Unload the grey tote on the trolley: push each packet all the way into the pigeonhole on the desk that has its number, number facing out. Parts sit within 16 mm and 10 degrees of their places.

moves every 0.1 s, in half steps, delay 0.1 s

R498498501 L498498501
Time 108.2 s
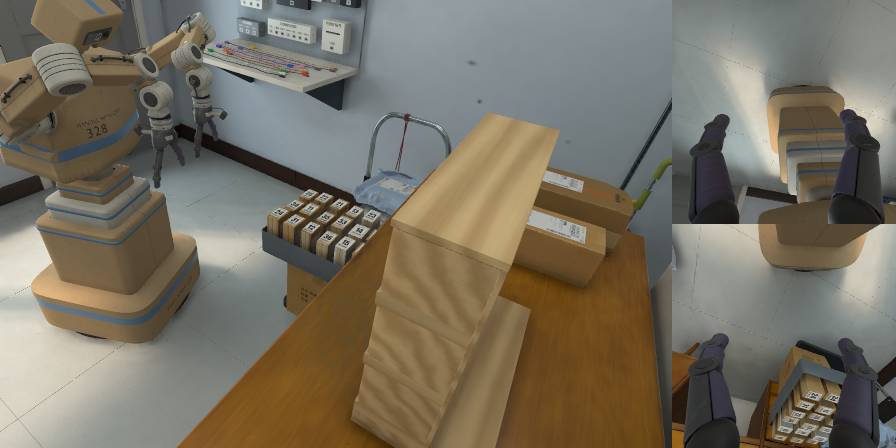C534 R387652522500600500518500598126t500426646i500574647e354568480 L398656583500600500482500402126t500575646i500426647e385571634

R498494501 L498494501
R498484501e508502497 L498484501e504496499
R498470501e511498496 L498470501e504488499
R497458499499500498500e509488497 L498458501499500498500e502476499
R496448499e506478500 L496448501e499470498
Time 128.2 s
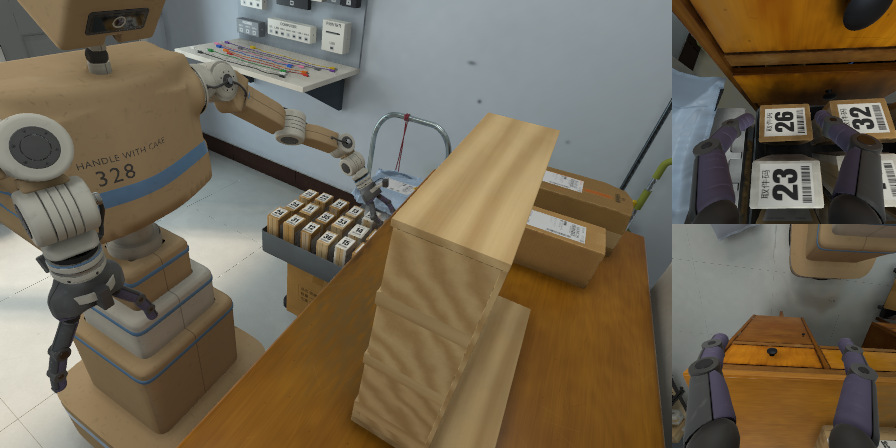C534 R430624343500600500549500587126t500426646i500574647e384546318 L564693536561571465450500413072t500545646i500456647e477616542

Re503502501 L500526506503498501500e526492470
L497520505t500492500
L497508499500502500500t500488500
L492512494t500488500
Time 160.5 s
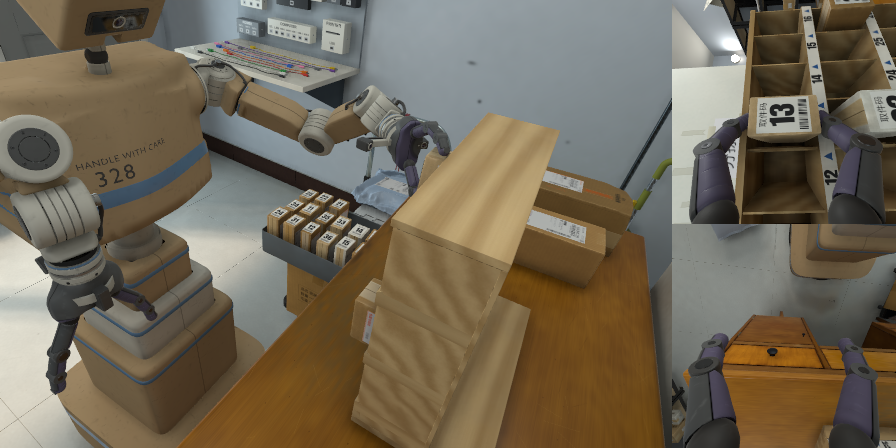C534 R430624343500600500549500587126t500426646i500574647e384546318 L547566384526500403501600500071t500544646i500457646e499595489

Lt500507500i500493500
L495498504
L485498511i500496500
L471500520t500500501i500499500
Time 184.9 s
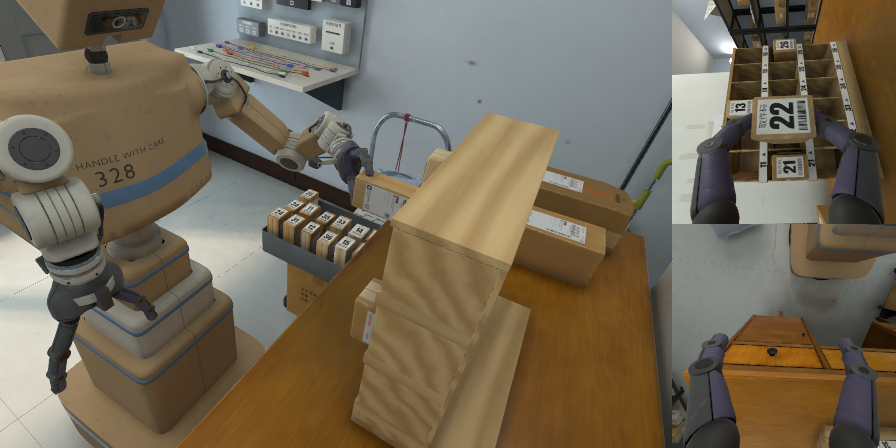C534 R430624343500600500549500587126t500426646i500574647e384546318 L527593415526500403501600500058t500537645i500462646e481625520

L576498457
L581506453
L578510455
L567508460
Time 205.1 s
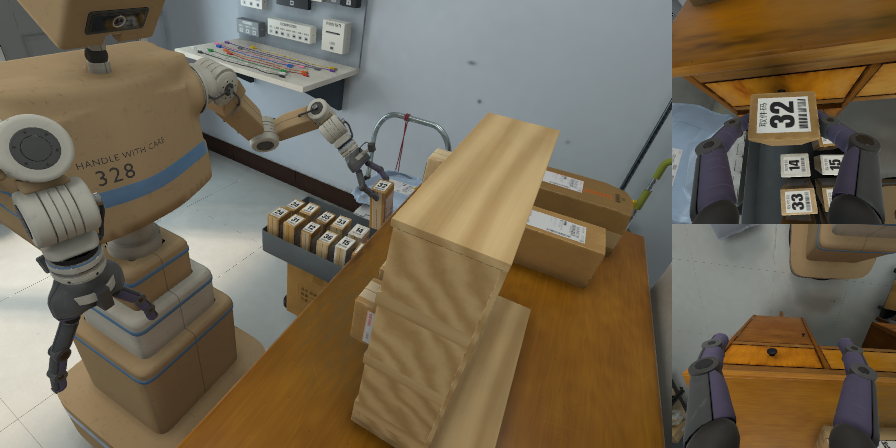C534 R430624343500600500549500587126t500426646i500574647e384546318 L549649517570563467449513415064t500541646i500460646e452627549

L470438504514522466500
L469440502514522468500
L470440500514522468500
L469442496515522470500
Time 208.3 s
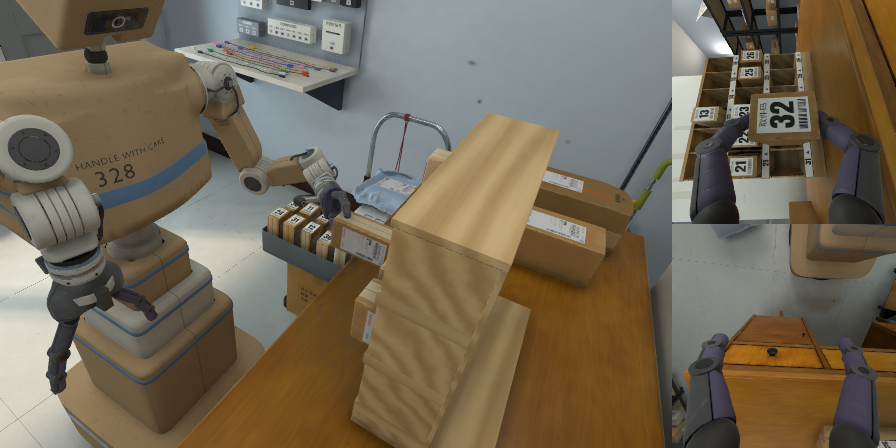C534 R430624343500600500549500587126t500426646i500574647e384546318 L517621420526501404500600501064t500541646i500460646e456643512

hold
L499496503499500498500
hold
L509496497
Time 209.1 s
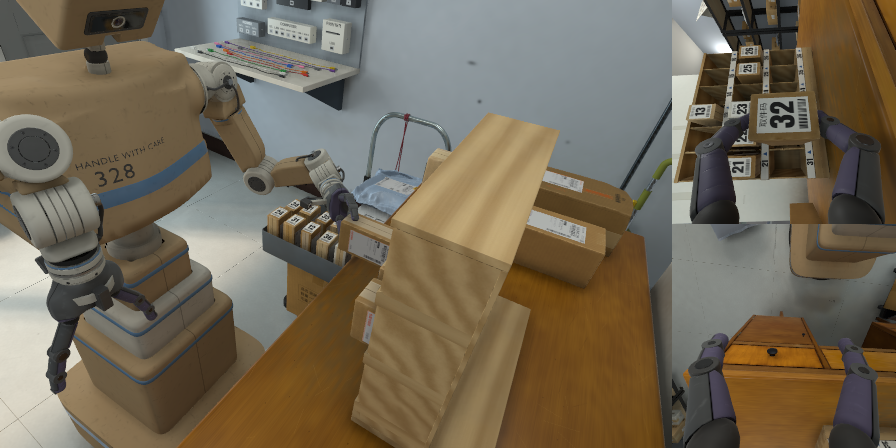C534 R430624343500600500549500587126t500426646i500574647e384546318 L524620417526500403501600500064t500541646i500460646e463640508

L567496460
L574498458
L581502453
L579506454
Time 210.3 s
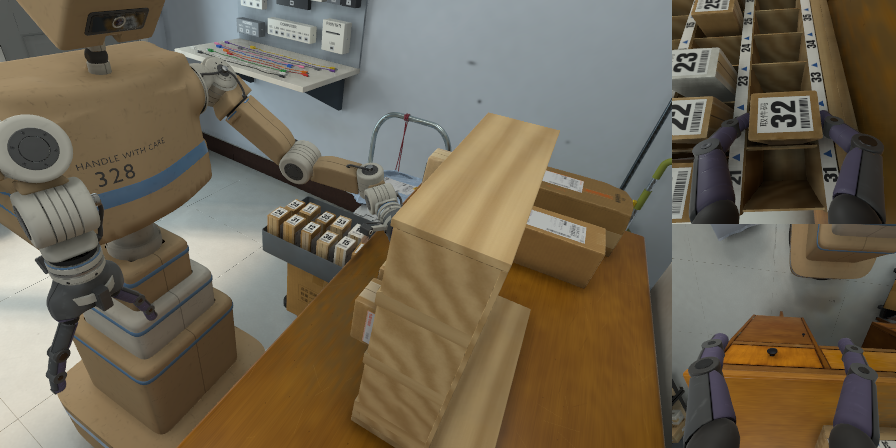C534 R430624343500600500549500587126t500426646i500574647e384546318 L555622399526500403501600500074t500546646i500455647e488619492

L479498511t500501500i500499500
L459496522t500499500
L439492533
L424488545497494505500e427570527
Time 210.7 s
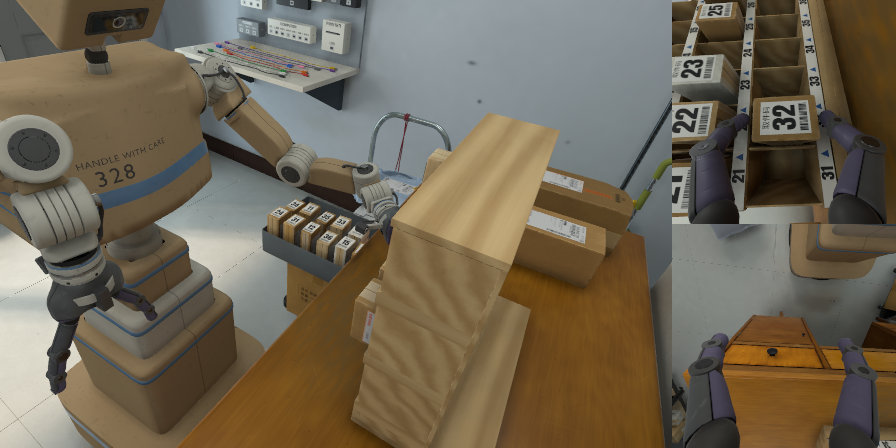C534 R430624343500600500549500587126t500426646i500574647e384546318 L551622401526501404501600501082t500550646i500451647e484624494

L414482552493486511500
L409482562489480517500t500497500i500504500
L419488567484478522500t500490500i500516499
L432500574482476527500t500496500i500507500
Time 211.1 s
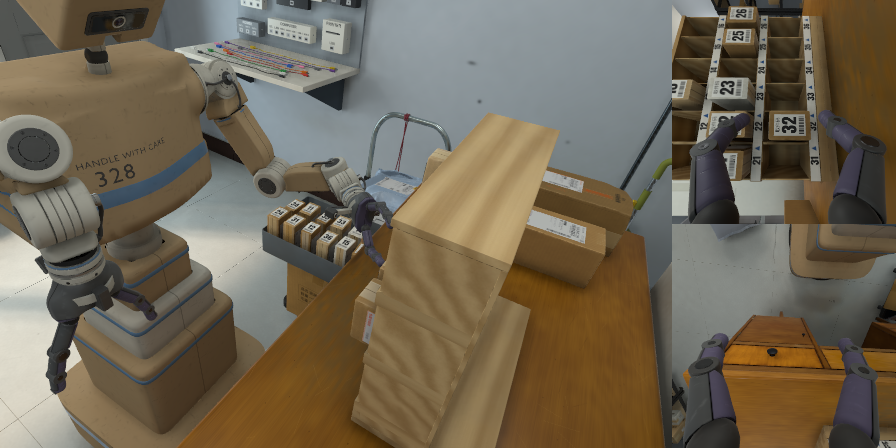C534 R430624343500600500549500587126t500426646i500574647e384546318 L533619414537500407492600496078t500547646i500453647e459642502

L447508573482478527500t500488499i500517498
L457516574484480527500t500504500i500493500
L467522577484480529500
L476528580483480531500
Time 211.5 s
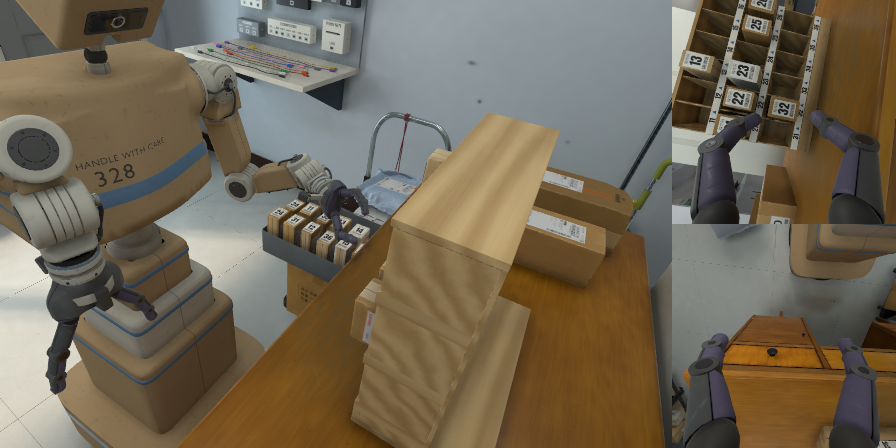C534 R430624343500600500549500587126t500426646i500574647e384546318 L524621427550498413476596485057t500539645i500465646e444646507

L481532582484480533500e427502521
L485536587486480532500
L488538591488482532500
L494540593488482532500
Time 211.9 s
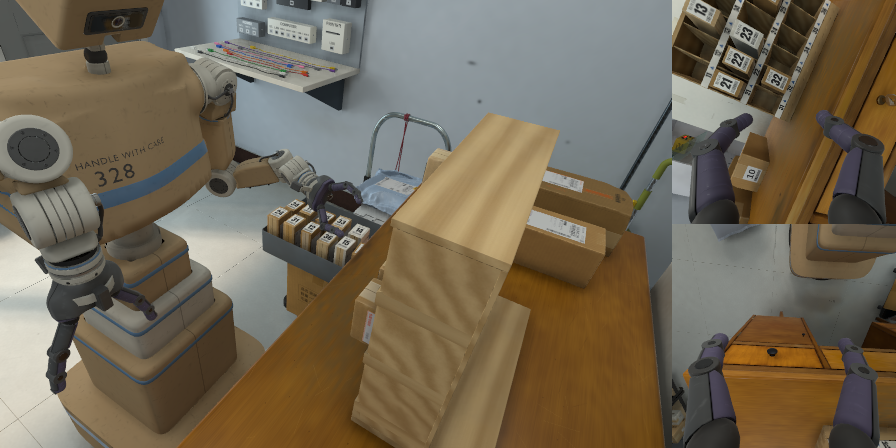C534 R430624343500600500549500587126t500426646i500574647e384546318 L520628444561503421459586471075t500546646i500455646e428647512

L494540593488482532500
L496538594488482532500
L497538598488484534500
L499538596491484535500
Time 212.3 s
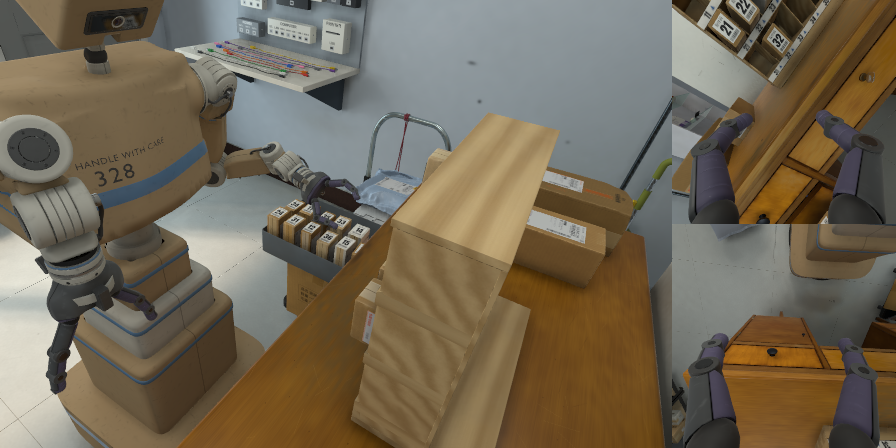C534 R430624343500600500549500587126t500426646i500574647e384546318 L519637463569511429445572458075t500546646i500455646e419644522

L501538590491484535500
L505538589491484535500
L506536587491484535500e503482541
L509534582493484534500
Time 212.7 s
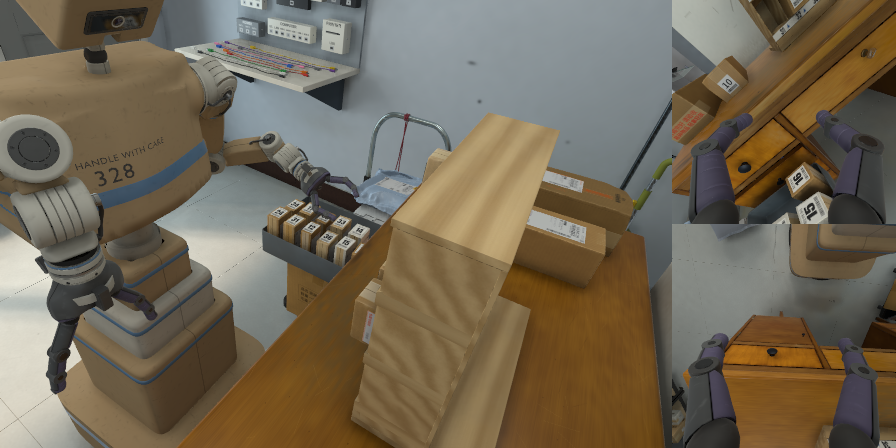C534 R430624343500600500549500587126t500426646i500574647e384546318 L520645483572524435434553447075t500546646i500454646e416640533

L514536578494482534500
L517536570494482534500
L519540569495482535500
L524542566497480535500
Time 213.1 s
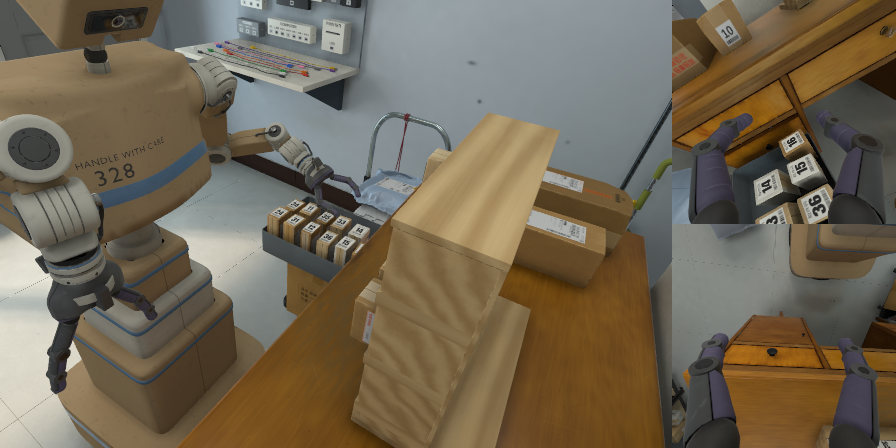C534 R430624343500600500549500587126t500426646i500574647e384546318 L522654499572539442431534436075t500546646i500454646e419636541

L528544562498478532500
L530546557498478532500
L533552554500478530500
L537558553500476530500
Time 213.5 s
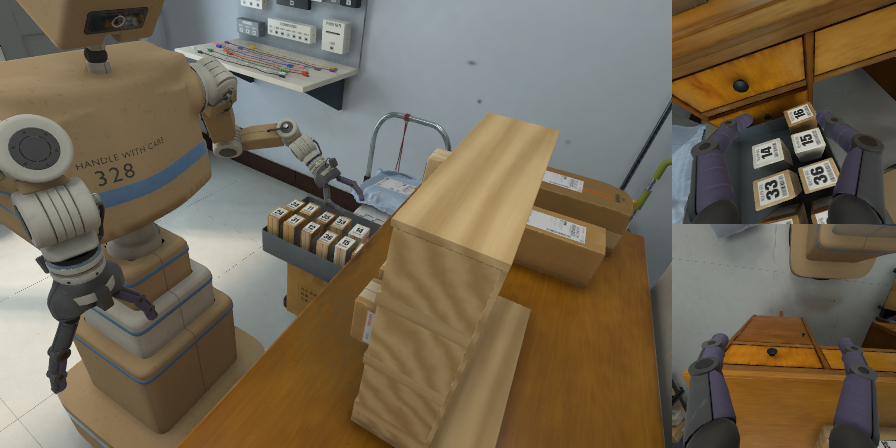C534 R430624343500600500549500587126t500426646i500574647e384546318 L528664512568554451435515426075t500546646i500454646e427633547

L537562547501474529500
L532560540503476527500
L527552529503482520500
L517536518503488514500
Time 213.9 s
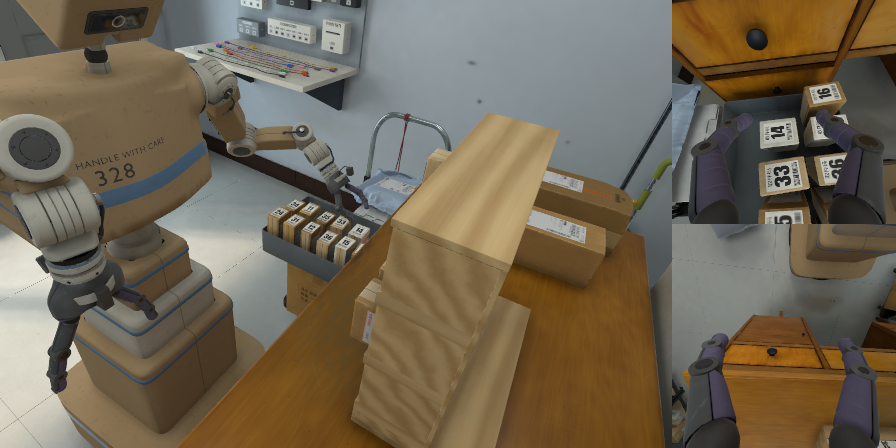C534 R430624343500600500549500587126t500426646i500574647e384546318 L536677522563567462446503416075t500546646i500454646e437632548

L504516507
L499504503
L498498501
hold
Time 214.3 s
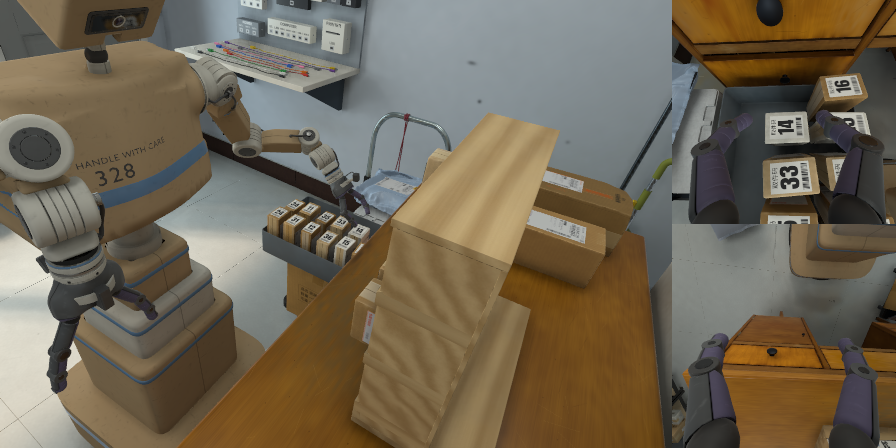C534 R430624343500600500549500587126t500426646i500574647e384546318 L538683525561572466450500413075t500546646i500454646e441632547

hold
hold
L497518499500498500500
L497542499
L497560497
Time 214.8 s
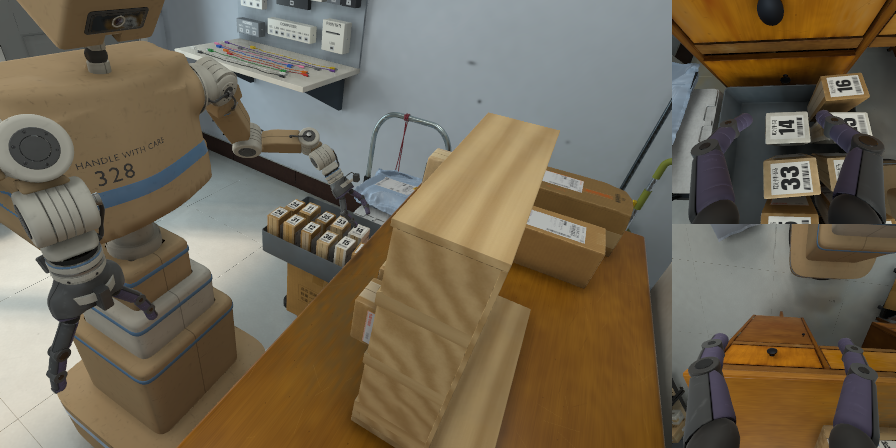C534 R430624343500600500549500587126t500426646i500574647e384546318 L538686524561572466451500413075t500546646i500454646e441633546

L499562498
L497554499
L497538499t500493500i500506500
L498520501t500487500i500512500
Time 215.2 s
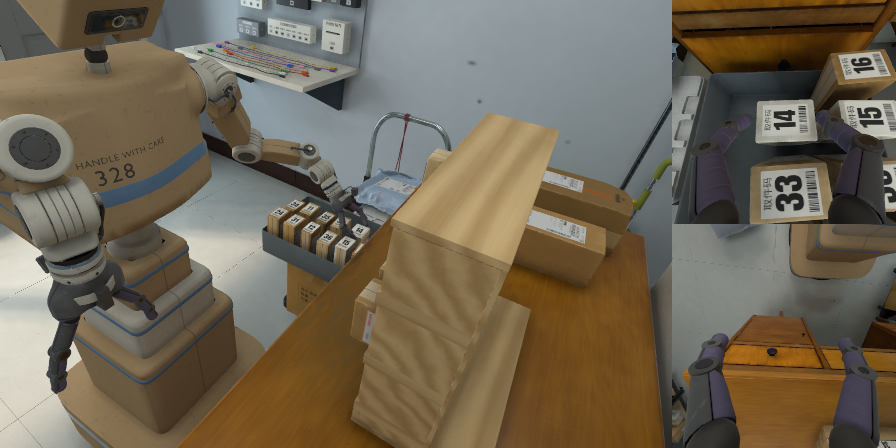C534 R430624343500600500549500587126t500426646i500574647e384546318 L538697524561572466451500413075t500546646i500454646e442635543

L498506501t500492500i500512500
L498500501i500508500
L498496501t500483497i500526495
L498486501t500470492i500542487
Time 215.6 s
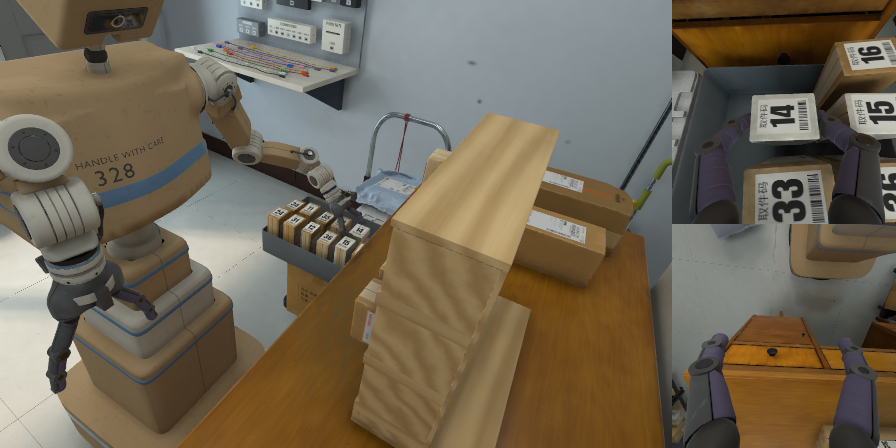C534 R430624343500600500549500587126t500426646i500574647e384546318 L538700524561572466451500413065t500542646i500459647e442635542

L498468501t500466490i500547483
L497444499t500465490i500548482
L497424499
L500402500
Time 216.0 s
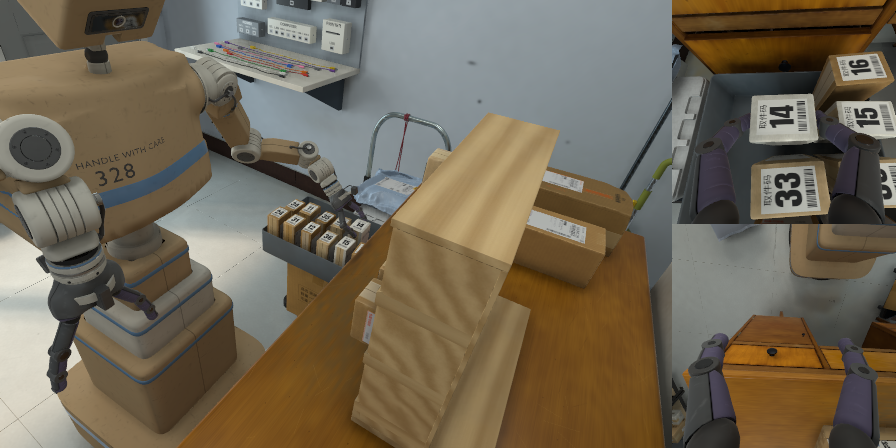C534 R430624343500600500549500587126t500426646i500574647e384546318 L538693524561572466451501413062t500539645i500460646e441635543

L500390500
L499384498
L497384499
L499390496501504496500e521462537
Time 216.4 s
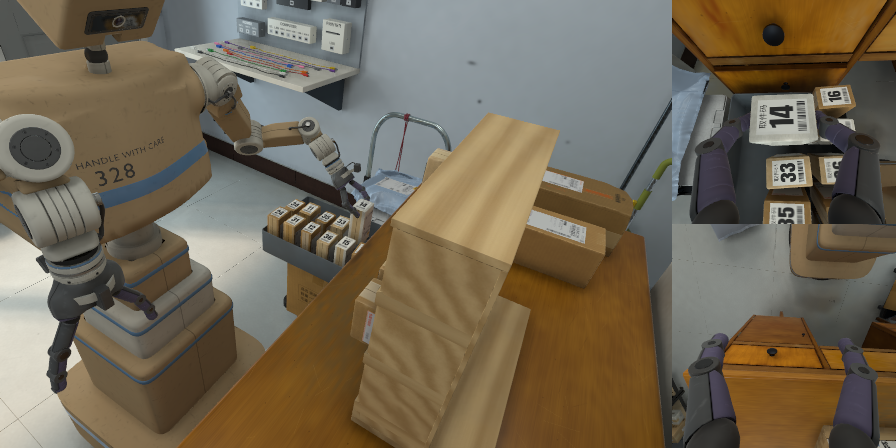C534 R430624343500600500549500587126t500426646i500574647e384546318 L538671524561572467451501413062t500539645i500460646e442630549

L499404492502508489500e509460539
L497420484501512478500e490476527
L493432479501518472500e477498508
L490434476502522468500
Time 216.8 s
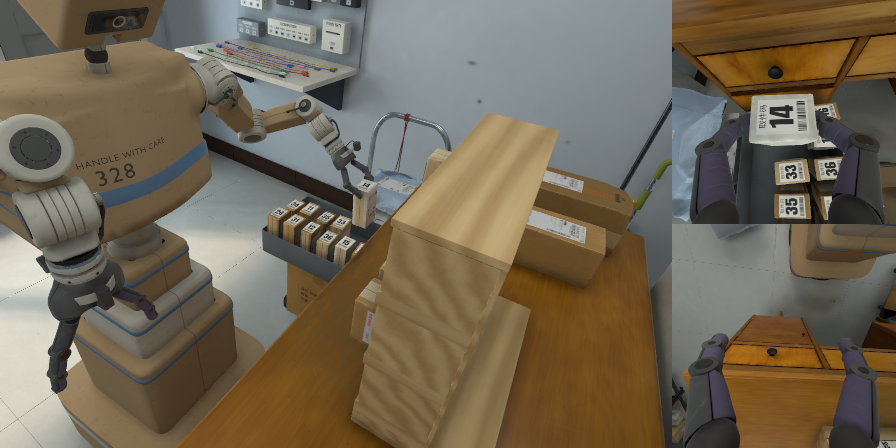C534 R430624343500600500549500587126t500426646i500574647e384546318 L538651521567564463445509417062t500539645i500460646e441624556

L488434477504524467500
L483434476504524467500
L480434473504524467500
L480438471507524470500
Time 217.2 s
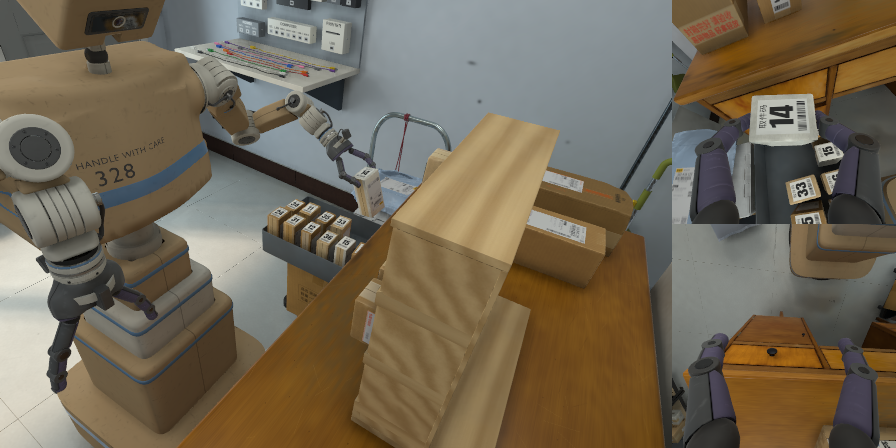C534 R430624343500600500549500587126t500426646i500574647e384546318 L535639517573551454437523426062t500539645i500460646e437625555

L480438467507526470500
L481440462507528470500
L481446458505526471500
L481450451505526471500
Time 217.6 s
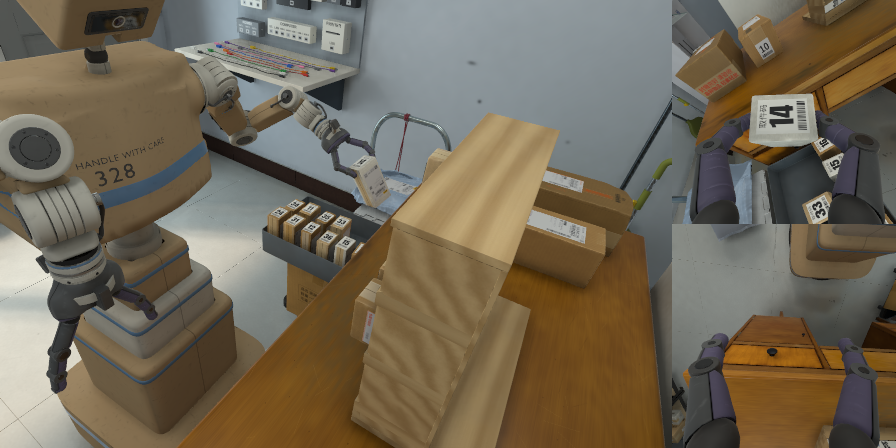C534 R430624343500600500549500587126t500426646i500574647e384546318 L531626508572536441431543441062t500539645i500460646e435626555

L483450444505528471500
L485452437505530471500
L486456433504530473500
L488458426504530473500
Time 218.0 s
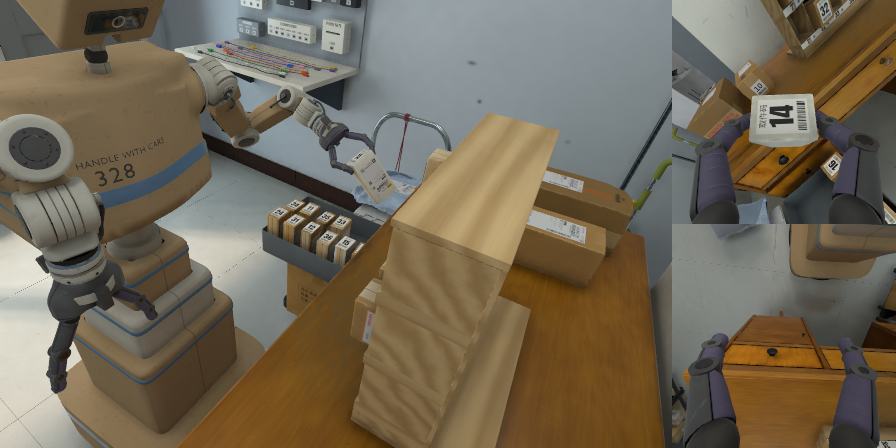C534 R430624343500600500549500587126t500426646i500574647e384546318 L529618497567526430431556455062t500539645i500460646e436627554

L488460422503528472500
L486460414503528472500
L486460410503528472500
L485462406503528472500
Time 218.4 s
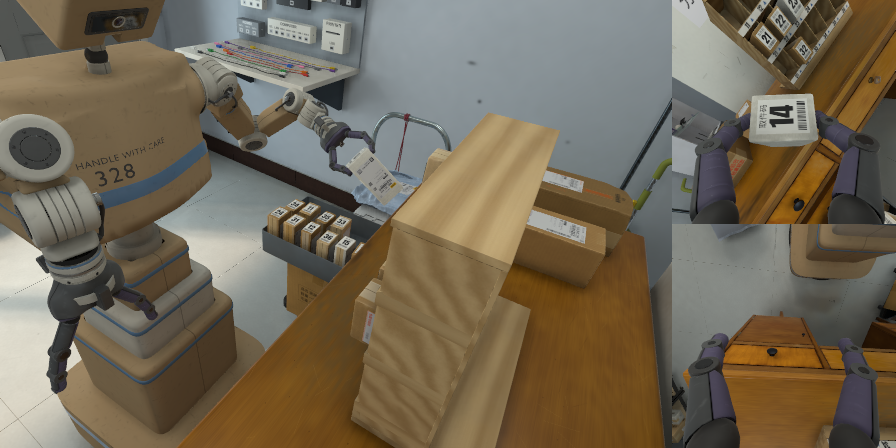C534 R430624343500600500549500587126t500426646i500574647e384546318 L526609478554515417437572472062t500539645i500460646e446628551

L486462401503528472500
L482462398503526472500
L480462397504524473500
L477460396504522473500
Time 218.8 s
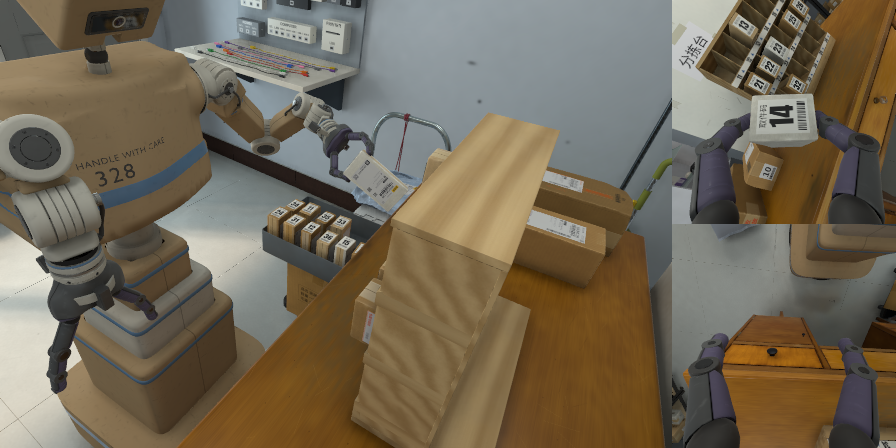C534 R430624343500600500549500587126t500426646i500574647e384546318 L523602459542509410447583484062t500539645i500460646e455628546

L475458396503518472500e566502440
L474458397503516472500
L470454398504514473500
L469450401504510473500
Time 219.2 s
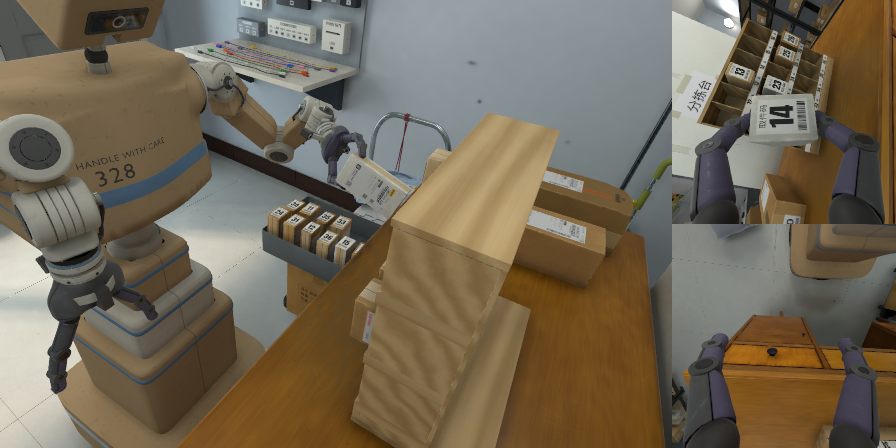C534 R430624343500600500549500587126t500426646i500574647e384546318 L518594437531504405462592492062t500539645i500460646e469628535

L467446403502508474500
L466442406502506476500
L465440408502506476500
L465436408502504476500
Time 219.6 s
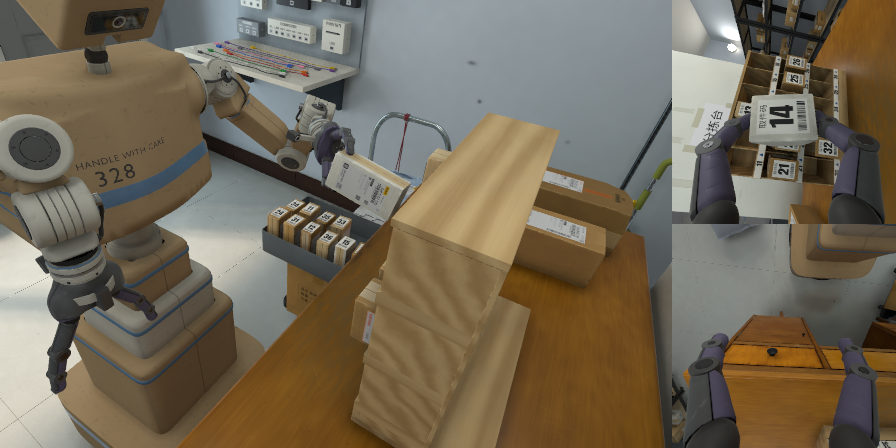C534 R430624343500600500549500587126t500426646i500574647e384546318 L511582415526501403481598496062t500539645i500460646e484624515

L466434412503502478500e541464395
L465434417504500480500
L466440425504498482500
L472448438504498486500
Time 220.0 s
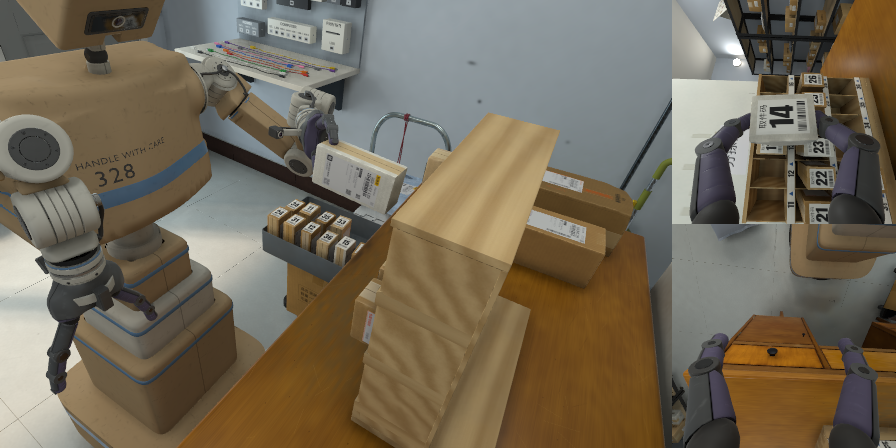C534 R430624343500600500549500587126t500426646i500574647e384546318 L505571399525500403495600498062t500539645i500460646e490617500

L481462456503498490500
L488478477
L494490494
hold
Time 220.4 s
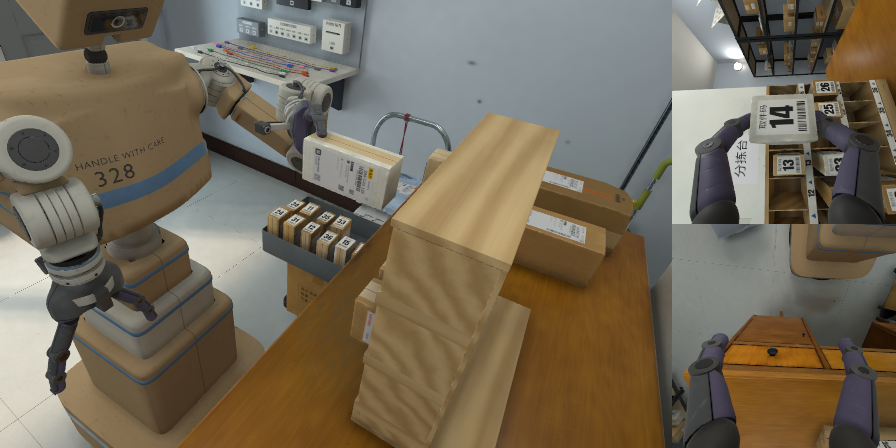C534 R430624342500600500549500587126t500426646i500574647e384546318 L502565391526500403500600500062t500539645i500460646e493610488

hold
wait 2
L500496506
hold
hold
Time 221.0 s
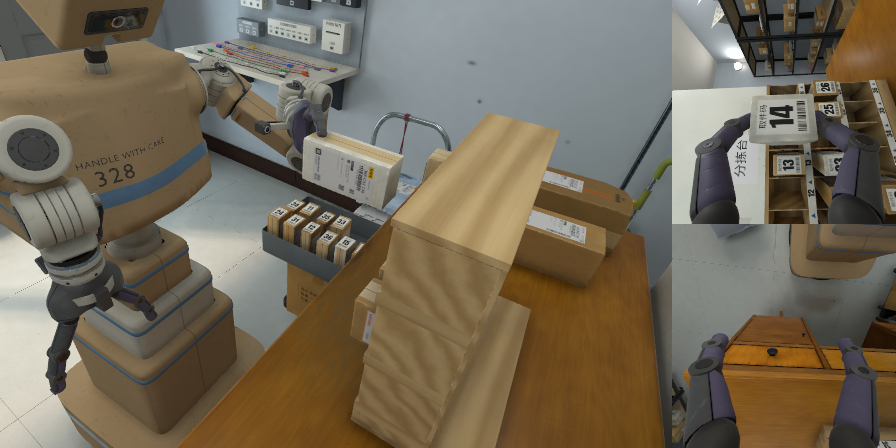C534 R430624343500600500549500587126t500426646i500574647e384546318 L502565391526500403500600500062t500539645i500460646e493610488

hold
L516496492
L535494480
L550496473
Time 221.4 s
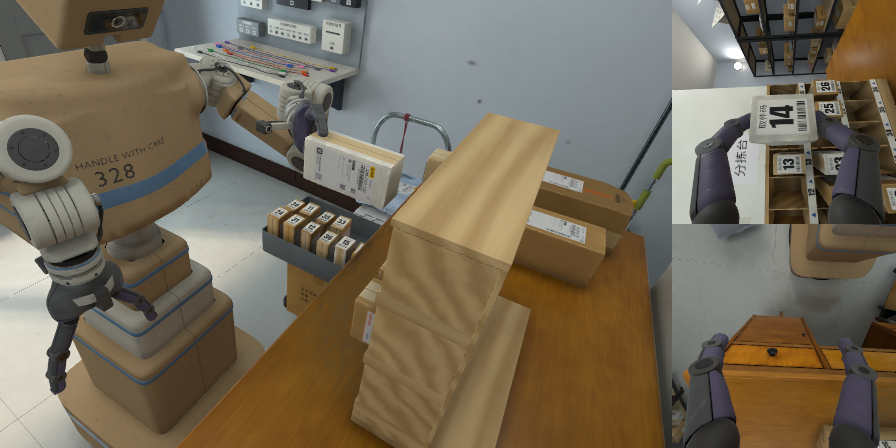C534 R430624343500600500549500587126t500426646i500574647e384546318 L503565391526500403500600500062t500539645i500460646e493610488

L555494469497500499500
L564496466
L571498461
L576502457
